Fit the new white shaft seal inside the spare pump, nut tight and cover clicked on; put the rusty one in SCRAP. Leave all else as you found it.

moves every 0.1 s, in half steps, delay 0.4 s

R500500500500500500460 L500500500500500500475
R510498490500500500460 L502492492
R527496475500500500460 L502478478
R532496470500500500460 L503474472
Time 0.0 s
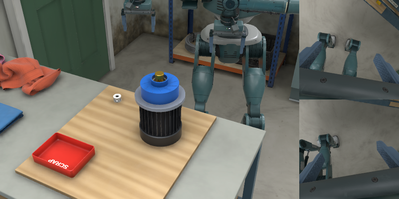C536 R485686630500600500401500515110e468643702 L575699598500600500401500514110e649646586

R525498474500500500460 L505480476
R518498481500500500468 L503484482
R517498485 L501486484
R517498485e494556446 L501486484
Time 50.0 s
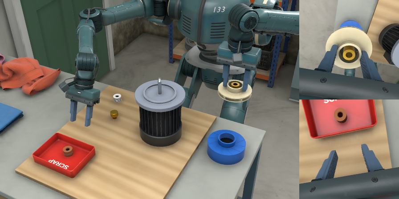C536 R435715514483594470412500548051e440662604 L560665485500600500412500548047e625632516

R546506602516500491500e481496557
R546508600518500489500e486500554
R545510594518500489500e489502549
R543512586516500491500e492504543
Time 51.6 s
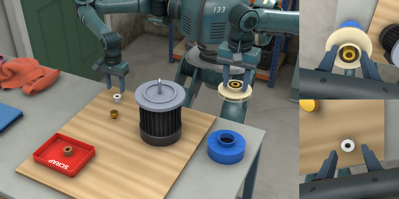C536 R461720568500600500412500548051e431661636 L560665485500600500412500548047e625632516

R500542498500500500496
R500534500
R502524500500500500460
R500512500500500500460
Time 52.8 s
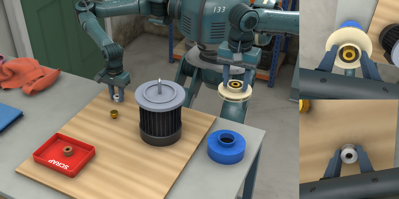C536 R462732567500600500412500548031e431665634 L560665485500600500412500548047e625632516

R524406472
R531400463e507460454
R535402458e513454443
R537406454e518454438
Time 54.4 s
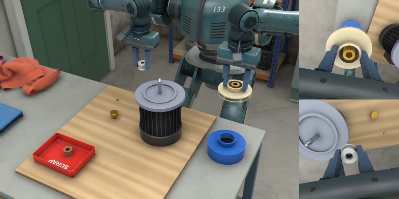C536 R491672532500600501412500548031e452635594 L560665485500600500412500548047e625632516

R516504479
hold
R500502498
hold
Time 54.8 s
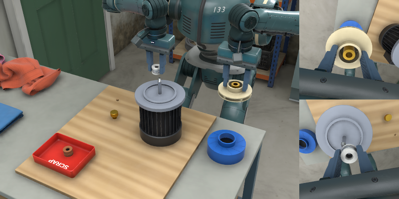C536 R503668517500600501412500548031e468632581 L560665485500600500412500548047e625632516

R500500500
R500502500
R500510500
R500522500
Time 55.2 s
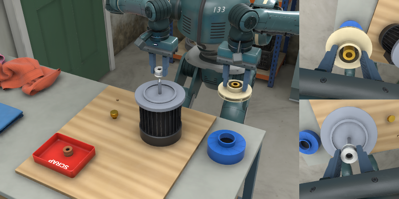C536 R504669515500600500412500548031e471632579 L560665485500600500412500548047e625632516

R500526500
R500526500
R500526500
R500528502
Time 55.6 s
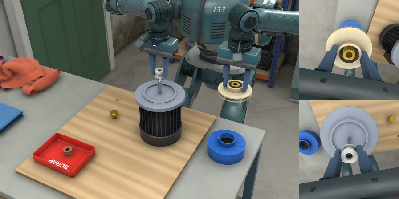C536 R505671515500600500412500548031e470633579 L560665485500600500412500548047e625632516

R500538500
R500552500
R500560500
R500558500
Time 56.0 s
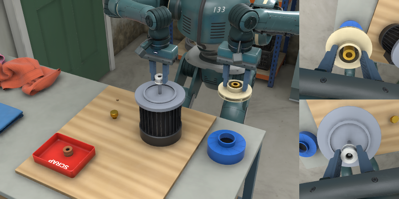C536 R504676515500600500412500548031e469636579 L560665485500600500412500548047e625632516

R500550500
R500542500
R500530500
hold
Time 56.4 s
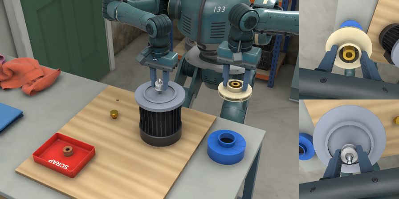C536 R505683515500600499412500548031e467639579 L560665485500600500412500548047e625632516

hold
R500514502502500498518
R500508500
R500498500500500500500
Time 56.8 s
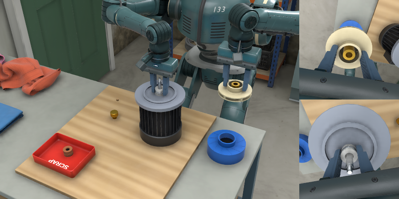C536 R505688515500600499412500548031e466641579 L560665485500600500412500548047e625632516

R500492500
R498472500500496500500
R500450500500494500500 L498498502
R500422500500490500500 L480500510
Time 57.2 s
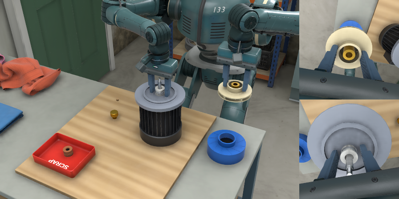C536 R505688515501600500412501548045e466642579 L560665485500600500412500548047e625632516

R491408504500486500500 L457500522
R459436521500484500500 L430500537
R425476539500484500500 L411498548
R407506549500484500500 L400500554e426482502
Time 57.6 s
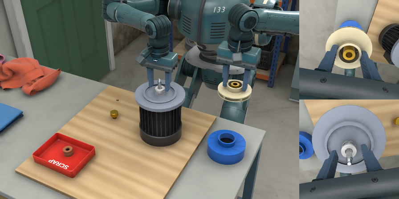C536 R504683515500600500411500546049e467639579 L560665485500600500412500548047e625632516

R407524551500484500500e425514561 L400500554e422482505
R413540549502486500500 L402500553e419486509
R420552544502486500500 L405500551e418490513
R427568539500486500500 L407502549e417492519
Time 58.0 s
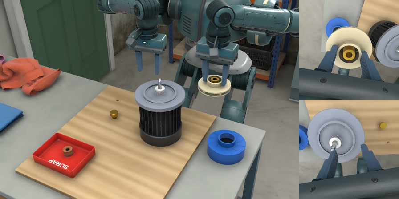C536 R493669521500600500406500534049e463634584 L543665494500600500412500548047e615630515

R436578535500486500500 L414502547
R445588530500484500500 L427504539
R455592524500484500500 L443506530
R466594518500486500500 L464504520
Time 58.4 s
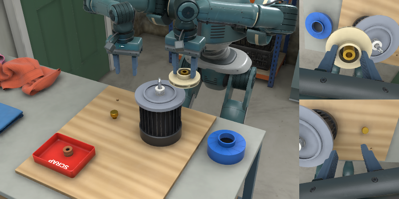C536 R477677530500600500403500525049e448639597 L524665504501600500412501548047e596627517

R477590514500486500500 L477502512
R488578510500488500500
R495562505500492500500 L498500502
R500542500500496500500
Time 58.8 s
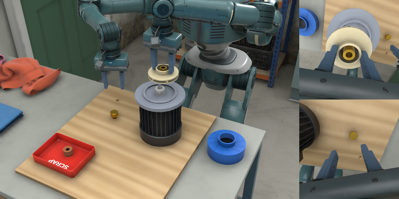C536 R464696537500600500401500513049e439649607 L508666513501600500412501548047e581626522

R500526500500496500500
hold
R500502500
hold
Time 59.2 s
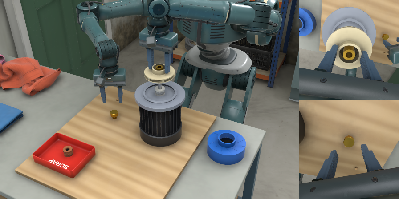C536 R461715539500600500400500504049e437657610 L505667515500600500412500548047e578627523

hold
R500518500 L500512500
R502536500500500500497e500510498 L500524500
R500546500e501510496 L500528498
